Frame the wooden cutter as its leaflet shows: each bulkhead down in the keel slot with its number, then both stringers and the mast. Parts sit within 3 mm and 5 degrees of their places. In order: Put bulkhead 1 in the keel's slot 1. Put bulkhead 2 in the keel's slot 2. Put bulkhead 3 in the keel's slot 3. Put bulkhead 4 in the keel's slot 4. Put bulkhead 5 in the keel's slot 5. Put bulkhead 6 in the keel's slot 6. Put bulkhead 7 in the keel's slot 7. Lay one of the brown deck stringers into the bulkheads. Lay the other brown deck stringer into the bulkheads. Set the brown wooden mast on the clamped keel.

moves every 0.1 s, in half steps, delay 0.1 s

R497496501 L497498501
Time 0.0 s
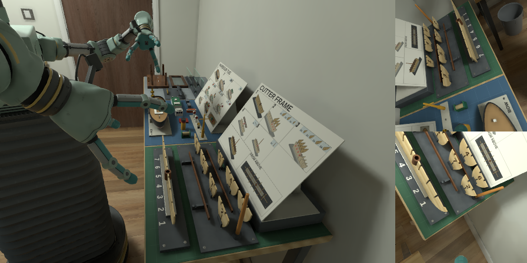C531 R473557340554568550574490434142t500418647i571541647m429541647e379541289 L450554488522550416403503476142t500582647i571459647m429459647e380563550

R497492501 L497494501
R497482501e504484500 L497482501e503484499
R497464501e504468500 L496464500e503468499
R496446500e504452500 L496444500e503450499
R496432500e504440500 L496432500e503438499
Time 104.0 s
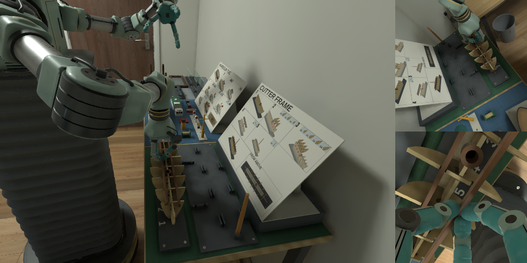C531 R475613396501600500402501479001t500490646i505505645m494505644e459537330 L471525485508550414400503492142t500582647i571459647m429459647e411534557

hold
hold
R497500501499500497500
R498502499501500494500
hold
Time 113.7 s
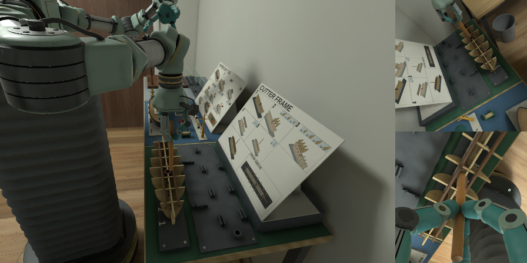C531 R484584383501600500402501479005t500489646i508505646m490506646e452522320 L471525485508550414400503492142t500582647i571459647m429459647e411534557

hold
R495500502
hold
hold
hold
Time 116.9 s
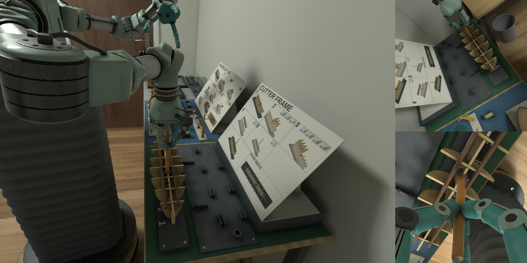C531 R482592384501600501402501479005t500489646i508504646m490506646e451525320 L471525485508550414400503492142t500582647i571459647m429459647e411534557

R497508501501500498500t500510495i489493493m513491492
R497502501t500504498i496498498m505497497
Rt500499500i501500500m500501500
Rt500498500i502501500m498501500
Rt500497500i503501500m497502500
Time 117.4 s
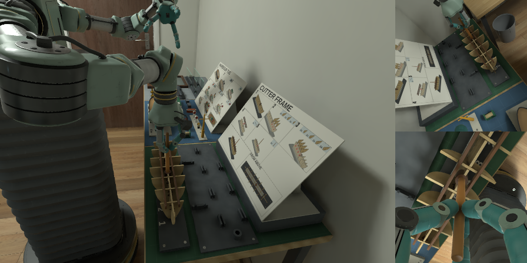C531 R482594384502600502402502479008t500487646i509505646m489506647e451526320 L471525485508550414400503492142t500582647i571459647m429459647e411534557

Rt500496500i503502500m497502500
Rt500490500i510506500m491505500
Rt500492500m493504500
hold
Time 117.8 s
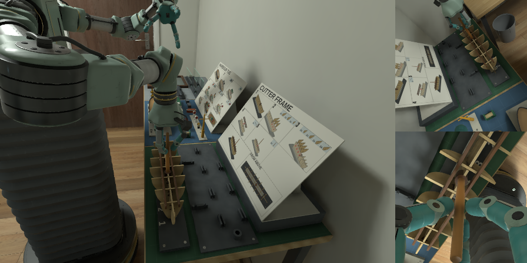C531 R482594384502600502402502479020t500480646i514508646m484509646e451526320 L471525485508550414400503492142t500582647i571459647m429459647e411534557

hold
hold
hold
R497478501t500495500i504502500m496502500
R497456501t500490500i509505500m491505500
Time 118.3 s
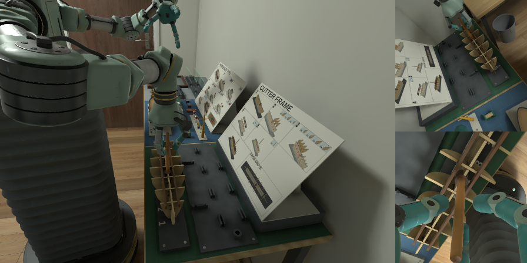C531 R482594384502600502402502479030t500477646i520511646m481512646e451526320 L471525485508550414400503492142t500582647i571459647m429459647e411534557

R497420501
R497394501500498500500
R494378493499498497500
R494372480497496492500
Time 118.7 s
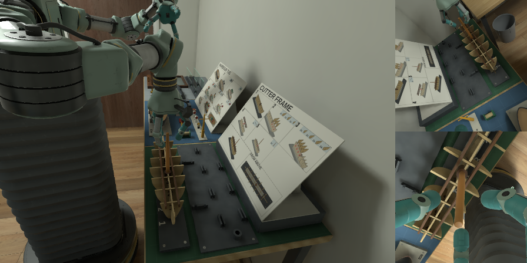C531 R482583384502600502402503479049t500467646i528516646m472516646e451523319 L471525485508550414400503492142t500582647i571459647m429459647e411534557

R491376454492496483500
R489386429488498474500
R484406406483498466500
R483428395483500461500
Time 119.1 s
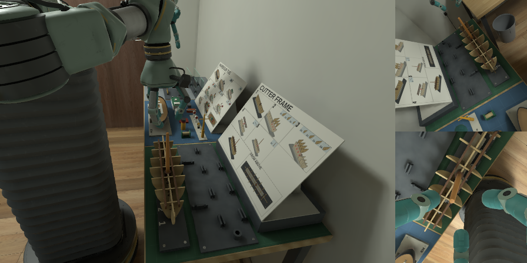C531 R482564377511599499403511477050t500467646i529516646m472516646e446517316 L471525485508550414400503492142t500582647i571459647m429459647e411534557

R484450402484500464500
R486468421488500470500
R491482449490500480500
hold
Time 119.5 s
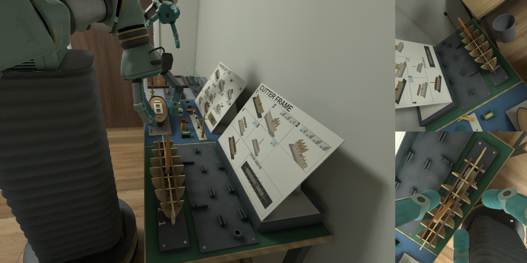C531 R480556362530595491407527475050t500467646i529516646m472516646e432515307 L470525484508550414400503492142t500582647i571459647m429459647e411534557

hold
hold
hold
hold
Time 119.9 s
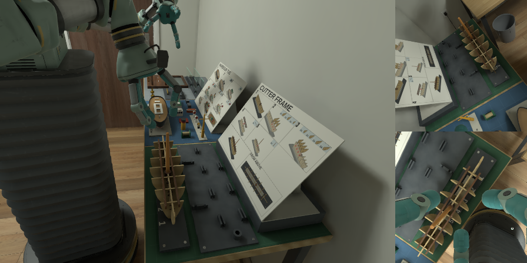C531 R480556360533594489408529475050t500467646i529516646m472516646e429516305 L471525485508550414400503492142t500582647i571459647m429459647e411534557

R496496500
hold
hold
hold
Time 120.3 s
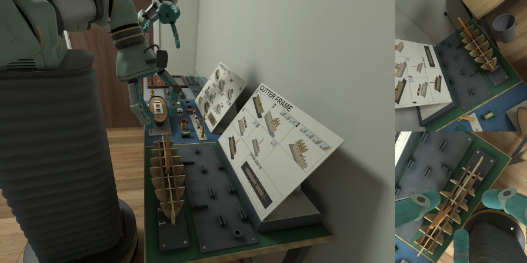C531 R480556360533594489408529475050t500467646i529516646m472516646e429516305 L471525485508550414400503492142t500582647i571459647m429459647e411534557

hold
hold
hold
hold
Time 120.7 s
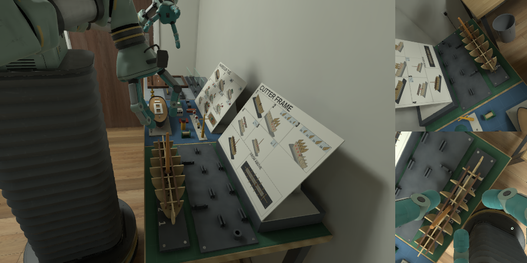C531 R480556360533594489408529475050t500467646i529516646m472516646e429516305 L471525485508550414400503492142t500582647i571459647m429459647e411534557

hold
hold
hold
hold
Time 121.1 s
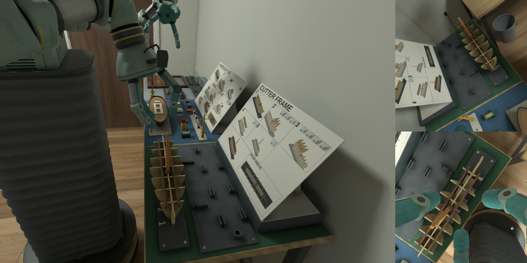C531 R480556360533594489408529475050t500467646i529516646m472516646e429516305 L471525485508550414400503492142t500582647i571459647m429459647e411534557

done
